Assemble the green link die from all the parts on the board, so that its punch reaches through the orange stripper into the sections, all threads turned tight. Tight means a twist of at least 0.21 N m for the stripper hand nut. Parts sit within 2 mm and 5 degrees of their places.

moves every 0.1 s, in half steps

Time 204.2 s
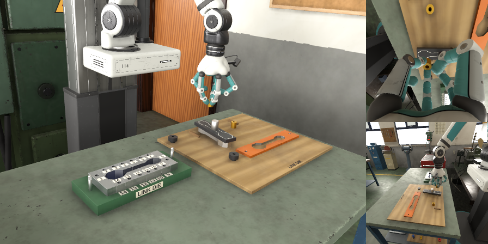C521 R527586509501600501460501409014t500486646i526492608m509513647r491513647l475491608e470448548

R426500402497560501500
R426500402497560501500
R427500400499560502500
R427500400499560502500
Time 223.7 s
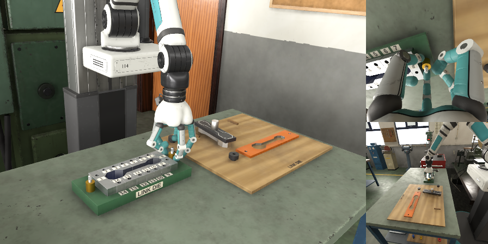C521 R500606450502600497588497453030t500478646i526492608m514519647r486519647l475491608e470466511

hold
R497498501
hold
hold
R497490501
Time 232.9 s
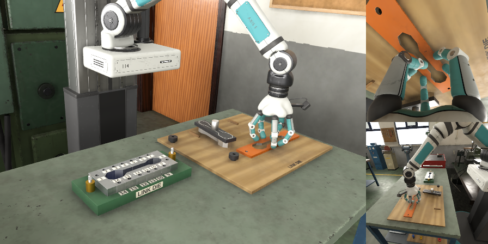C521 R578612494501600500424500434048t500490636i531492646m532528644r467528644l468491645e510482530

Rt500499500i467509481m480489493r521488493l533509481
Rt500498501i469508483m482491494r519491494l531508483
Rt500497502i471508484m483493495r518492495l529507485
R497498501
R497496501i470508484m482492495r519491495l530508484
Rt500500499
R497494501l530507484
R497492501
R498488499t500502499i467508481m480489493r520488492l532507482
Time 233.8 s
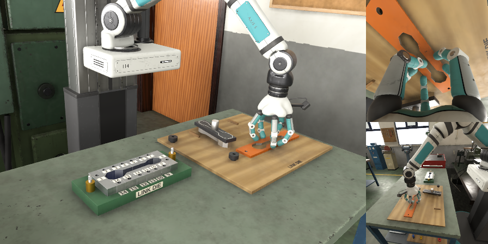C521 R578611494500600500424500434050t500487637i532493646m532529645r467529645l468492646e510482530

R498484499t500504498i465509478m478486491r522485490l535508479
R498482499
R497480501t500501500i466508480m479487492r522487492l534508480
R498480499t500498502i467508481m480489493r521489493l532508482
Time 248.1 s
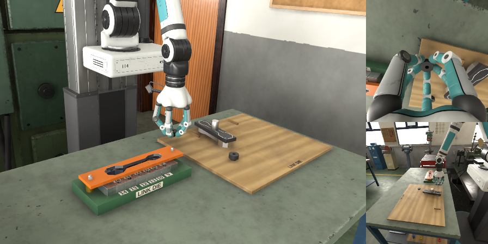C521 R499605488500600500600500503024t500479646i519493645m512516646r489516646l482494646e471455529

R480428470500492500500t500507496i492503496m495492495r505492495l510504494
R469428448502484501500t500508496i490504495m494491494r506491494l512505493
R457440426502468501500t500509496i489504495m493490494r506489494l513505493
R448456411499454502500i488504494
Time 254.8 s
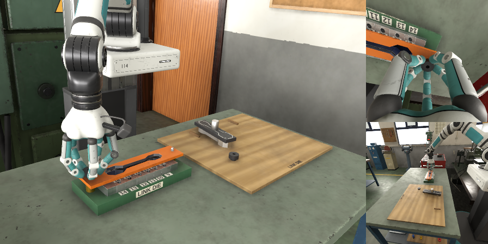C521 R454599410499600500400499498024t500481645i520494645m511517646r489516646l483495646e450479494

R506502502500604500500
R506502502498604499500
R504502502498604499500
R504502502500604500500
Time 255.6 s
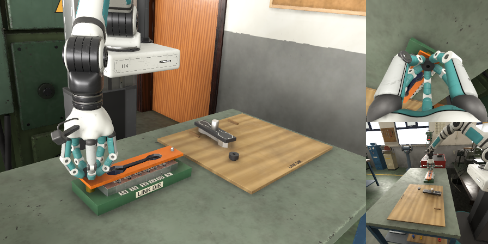C521 R455599409500600500470500595023t500480645i521493646m513516645r490516645l483495645e450479494

Rt501509495
hold
R499498502
hold
Rt501509495i486506492m495484492l508502496
hold
R499498502
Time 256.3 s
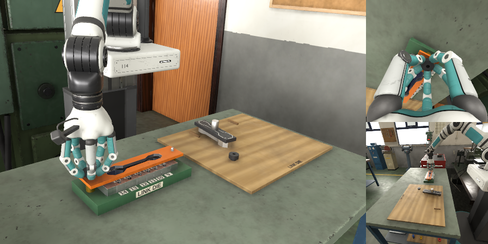C521 R455599409500600500470500595023t500480645i521493646m513516645r490516645l483494645e450479494

Rt501509495i486507492m496485492
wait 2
R501500503t501507496i489505494m496489494r501493497l506502497
R501502503500498500500t500503499i496502498m499495498r501497499l502501499
R501502503500494500500t500499500i501500500m501500500r500501500l499500500
R501502503500486500500m501500500
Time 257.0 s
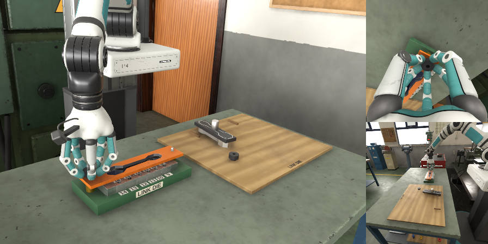C521 R455599409500600500468500595025t500479645i522493646m513517646r490516646l483494646e450479494

R501502503500452500500t500499500m501500500r499501500l499500500
R499500502500416500500t500499500i500499500m501500500r499501500l499500500
R499498502500402500500t500497500i502499500m502501500r498502500l497499500
R499498502500400500500i503498500m503501499r498503500l496499500
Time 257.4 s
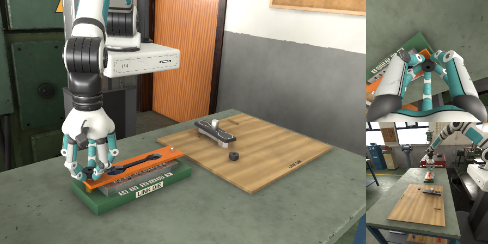C521 R455599409500600500424500565029t500478645i523493646m514519646r488518646l481493646e450479494

R501498503500398500500
R499498502501398498500i500499500m501501500l499500500
R499496502501400498500i499500500
R498498504500400500500t500499500i499500500r498502500l498499500
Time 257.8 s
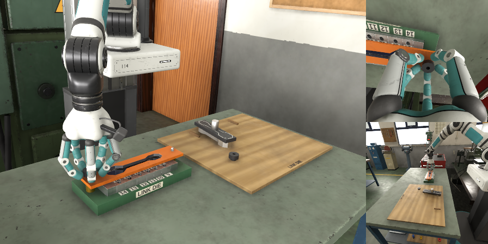C521 R455599409500600500400500494033t500476645i525492646m516520646r487520646l478493646e450479494

R498498504500398500500t500498500i501500500m500501500l496499500
R499498502500398500500i501500500r498502500
R499496502500398500500t500498501
R499496502500398500500m500501501r499501501l498499501
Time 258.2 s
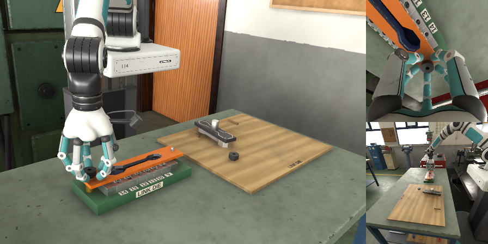C521 R455599409500600500433500425037t500474645i525492646m516521646r485522646l475492646e450479494

R499498502500400500500i501500500m500501501
R499498502500400500500t500499501r499500501
R499498502500398500500r499500500
R499498502500398500500
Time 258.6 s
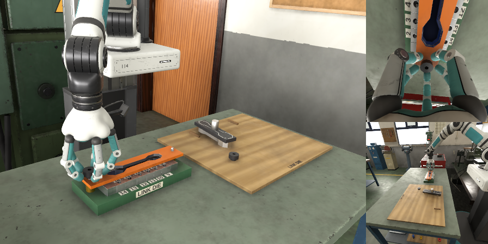C521 R455599409500600500504500400039t500472647i526492646m516522647r484522647l474491647e450479494

R498498504500400500500
R500496504500400500500
R501496503500398500500
R499498502500398500500
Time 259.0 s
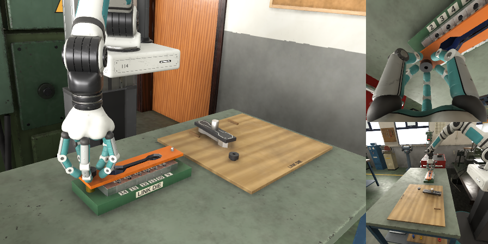C521 R455599410500600500573500432040t500472647i526492646m516522647r484522647l474491647e450479494

R499498502500398500500
R499498502500400500500
R499496502500400500500
R498496504500398500500
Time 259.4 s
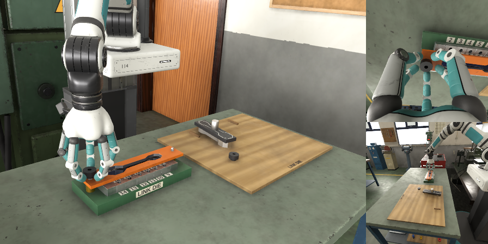C521 R455599409500600500600500502040t500472647i526492646m516522647r483522647l474491647e450479494

R498498504500398500500
R499498502500400500500
R499498502500400500500
R499498502500398500500
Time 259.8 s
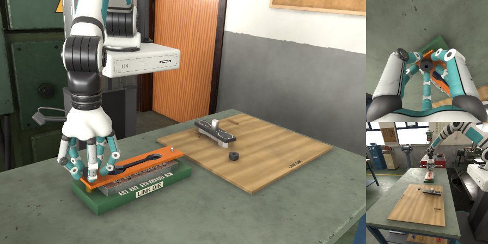C521 R454599410500600500570500571040t500472647i526492646m516522647r483522647l474491647e450479494

R499498502500398500500
R499496502500408500500
R500496504500446500500
hold
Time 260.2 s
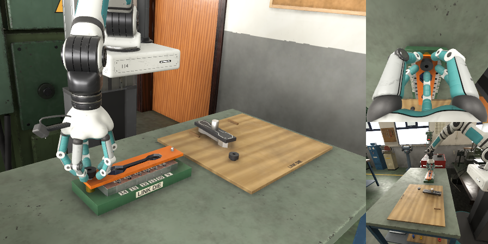C521 R454599410500600500515500599040t500472647i526492646m516522647r483522647l474491647e450479494

R499498502
hold
Rt500503500i499500501m498498500r501498500l502501500
Rt500506500i496501501m497496500r503496500l505502500
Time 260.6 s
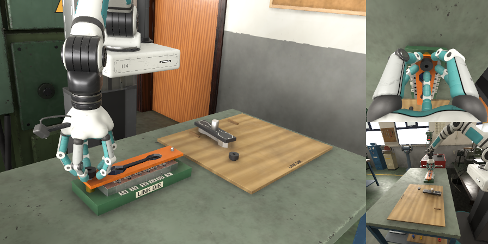C521 R454599410500600500515500599037t500473647i526492647m516521647r484522647l474491647e450479494

R501498503498502499500i496501500m497496500
R501498503498506499500t500505500i494502500m497496500r503496500l505502500
R499498502500518500500t500502499i498501499m499498499r501499499l502501499
R499498502500552500500t500505497i494502497m496495497r503496497l505502497
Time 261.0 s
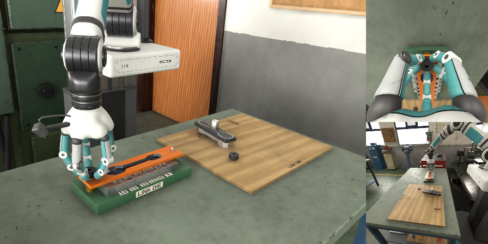C521 R454599409500600500527500596028t500478647i521493647m513518646r487518646l479493646e450479494

R498498504500584500500t500506497i492502496m495494496r505494496l508502496
R500498504500598500500t500507497i492503496m495493496r505493496l508502496
R500496504500602500500t500508497i492503496m495493496r505494497l508502496
R500496504500602500500t500509496i491504495m494492495r505493496l509503495
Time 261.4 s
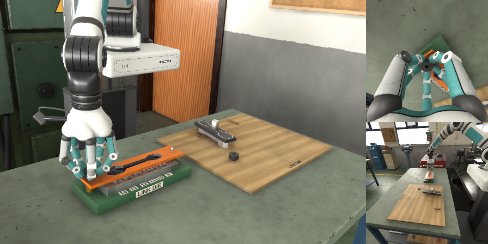C521 R454599409500600500585500553024t500479646i519494645m512516645r488516645l481494645e450479494

R500496504500602500500t500510495i489504494m494490494r506492495l511503494
R500496504500602500500m493490494r507491495
R500496506500602500500
R500496506500602500500m494489494r507491494
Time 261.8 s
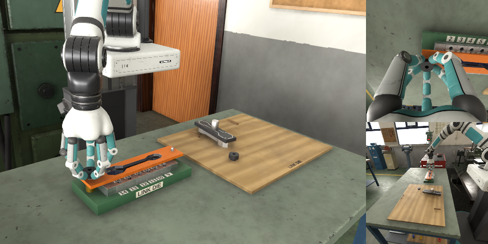C521 R454599409500600500598500478024t500479646i519494645m511517645r488516645l481494645e450479494

R500496504500602500500
R500496504501602498500
R500496506501602498500
R500496506500602500500
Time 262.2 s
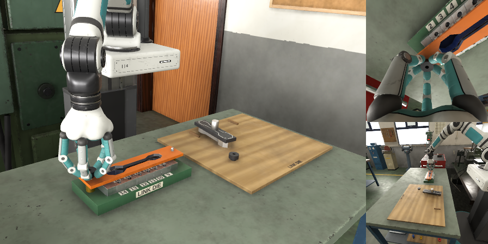C521 R454599409500600500554500416024t500480646i519494645m511517646r489516645l481494645e449479494

R500496504502602501500
R502496505500602500500
R502496505500602500500
R502496505500602500500
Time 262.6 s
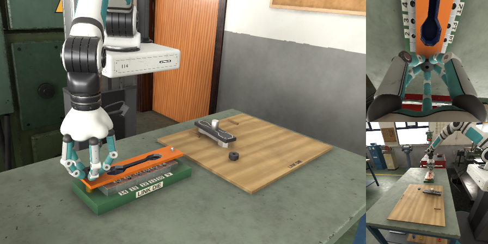C521 R454599409500600500479500402024t500480646i519494645m511517646r489516645l481494645e450479494

R500496504500602500500i489503494r506489493l510502495
R500496504500602500500
R502496505500602500500
R502496505500602500500
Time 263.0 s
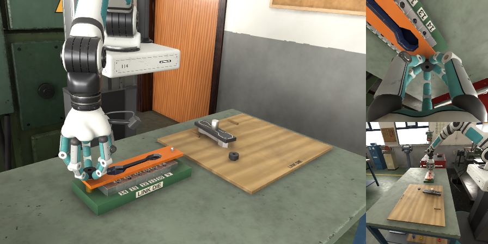C521 R454599409500600500416500445024t500480646i519494645m512517646r489516644l481494645e450479494

R502496505500602500500
R502496505500602500500
R500496504500602500500m494488493l509502496
R500496504500602500500
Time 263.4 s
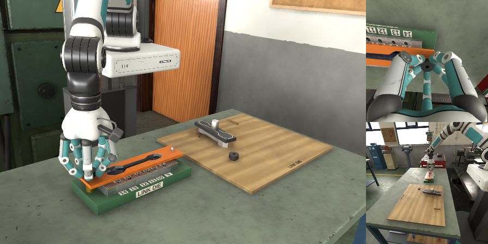C521 R454599409500600500402500520024t500479646i519494645m512516645r489515644l482494645e449479494

R500496504500602500500
R501496503500602500500
R501496503500602500500
R500496504500602500500
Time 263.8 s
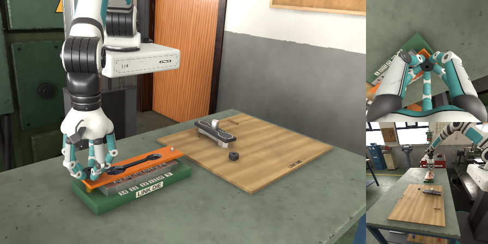C521 R454599409500600500444500583024t500479646i519494645m512516645r489515644l482494645e449479494

R500496504500590500500
R500496504500550500500
R500496504499516502500
hold
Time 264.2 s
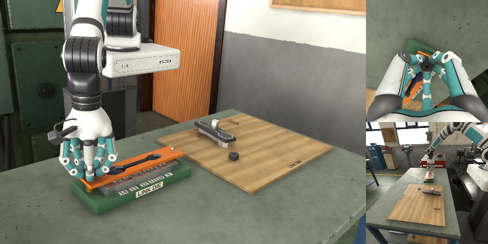C521 R454599409500600500474500597024t500479646i519493645m512516645r489515644l482494645e450479494

hold
R500496504500498500500t500507496i492502496m496493496r503494496l506502497
R500496504500496500500t500502499i498501499m499498499r501498499l501501499
R499496502500492500500t500499500i501500500m500501500r500501500l499500500
R499496502500484500500r500501500
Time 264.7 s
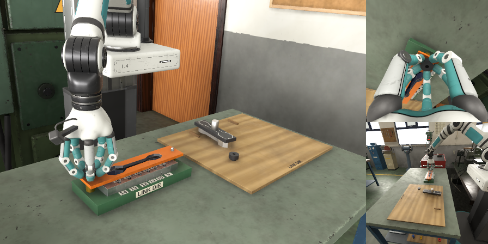C521 R454599409500600500471500596026t500478646i520493646m512517646r488516644l481493645e450479494

R501496503500452500500t500499500i501500500m501500500r500501500l499500500
R501498503500416500500i501499500m501500500r499501500
R499498502500400500500t500496500i503498500m503502500r498503500l497499500
R499498502500398500500i503498499
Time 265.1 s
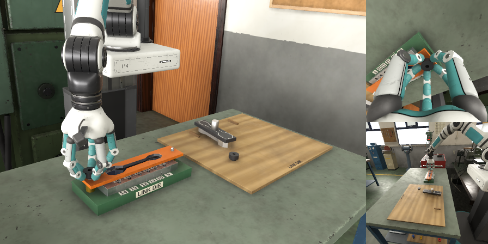C521 R454599410500600500426500567029t500476646i523493646m513518646r487517644l479493646e450479494

R499498502500400500500
R499498502500400500500i502500500m501502500r498502501l497499500
R499498502500398500500t500499500i501500501m501502500r498502501
R499498502500398500500i501500501m501502501r498503502l497500501
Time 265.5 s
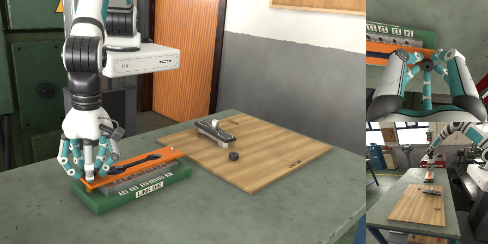C521 R454599409500600500400500496035t500473646i525492646m515520646r485520645l476491646e450479494

R501496503500398500500t500499500m501502501l498500501
R501496503500398500500r499502501
R499498502500398500500
R499498502500398500500l499500500
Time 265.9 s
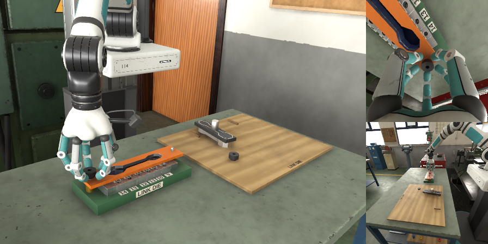C521 R454599409500600500432500427039t500472646i526492646m516522647r484522646l474492646e450479494

R499498502500398500500
R499498502500398500500
R499498502500398500500
R499496502500398500500
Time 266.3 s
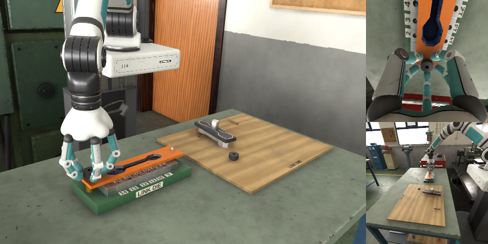C521 R454599409500600500503500400039t500472646i526492646m516522647r484522646l473491646e449479494

R499496502500398500500
R499498502500398500500
R501498503500398500500
R501498503500398500500
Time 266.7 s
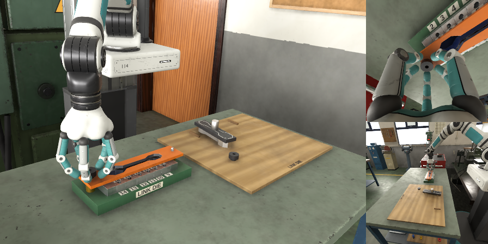C521 R454599409500600500572500431039t500472646i526492646m516522647r484522646l473491646e449479494

R499498502500398500500
R499498502500398500500
R499498502500400500500
R499498502500400500500
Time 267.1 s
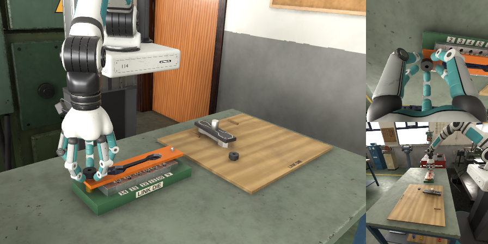C521 R454599409500600501600500501039t500472646i526492646m516522647r484522646l473491646e449479494

R498498504498398499500
R500496504498398499500
R501496503500398500500
R499498502500398500500
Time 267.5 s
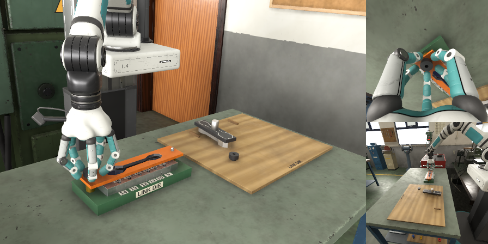C521 R454599409500600500570500571039t500472646i526492646m516522647r484522646l473491646e449479494

R499498502500398500500
R499498502500408500500
R499498502498446499500
R499498502498482499500
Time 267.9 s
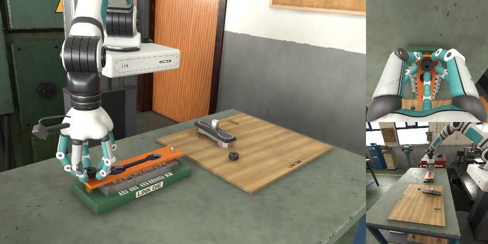C521 R454599409500600500515500599039t500472646i526492646m516522647r484522646l473491646e449479494

hold
hold
R501498503500502500500t500502500i499500500m499498500r501499500l502500500
R501498503500504500500t500505500i496501500m497496500r503496500l504501500
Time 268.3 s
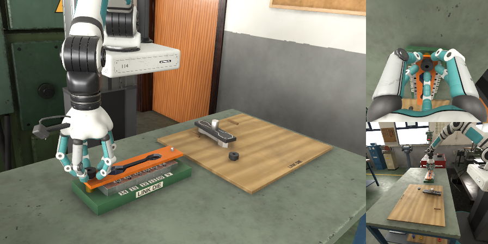C521 R454599409500600500514500599039t500473646i526492646m516522647r484522646l474492646e449479494

R499498502500506500500l504501500
R499498502500514500500t500505500m497496500r503496500l504502500
R498498504500548500500t500504500i496501500m497497500r502496500l505502500
R500498504500586500500t500501500i500501500m499499499r500499500l501500500
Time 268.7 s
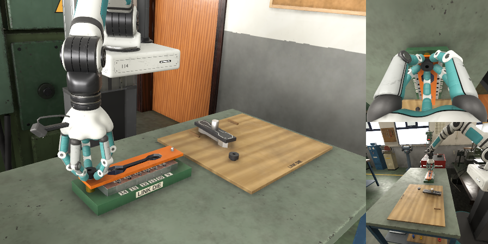C521 R454599409500600500532500595028t500478647i522493646m513518647r487518647l478493647e449479494

R501496503500602500500t500504498i495502498m496495497r503495497l505502497
R499498502500604500500t500508496i490503495m493490494r507491494l510503494
R499498502500604500500t500511494i486504492m491488492r509488492l514504492
R499496502500604500500i488505493m492489493r508488493l513503494
